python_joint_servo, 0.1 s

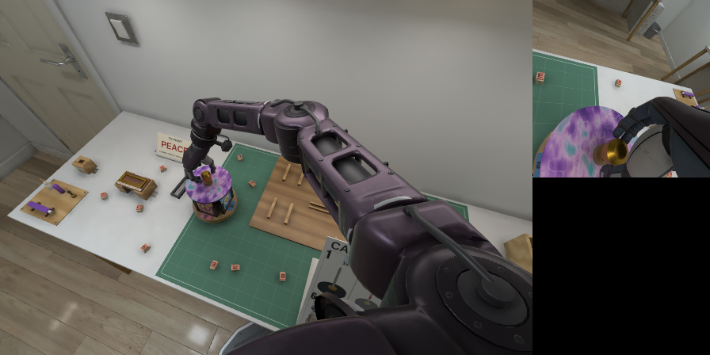R joints 75 16 -97 47 112 -62 -71, 571 -56 989, 1 -21 -98, -7 98 -21, 31, tips 13 17 105, 20 61 105, 5 61 106, -8 34 55, -18 33 50. Torso joints 839. Base. Head -26 54. Camera 118 -34 1550, 53 -26 -81, -44 -90 0
arm.servo_j([1.305, 0.284, -1.689, 0.825, 1.946, -1.085, -1.243])
arm.gripper.move(0.031)
arm.move_thumb(0.013, 0.017, 0.105)
arm.move_index(0.020, 0.061, 0.105)
arm.move_middle(0.005, 0.061, 0.106)
arm.move_ring(-0.008, 0.034, 0.055)
arm.move_little(-0.018, 0.033, 0.050)
torso.move(0.839)
base.move(0.000, 0.000, 0.000)
head.move(-0.451, 0.940)

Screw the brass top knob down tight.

arm.servo_j([1.308, 0.291, -1.695, 0.844, 1.937, -1.067, -1.215])
arm.gripper.move(0.024)
arm.move_thumb(0.013, 0.023, 0.105)
arm.move_index(0.020, 0.057, 0.105)
arm.move_middle(0.005, 0.055, 0.106)
arm.move_little(-0.017, 0.033, 0.049)
head.move(-0.449, 0.939)
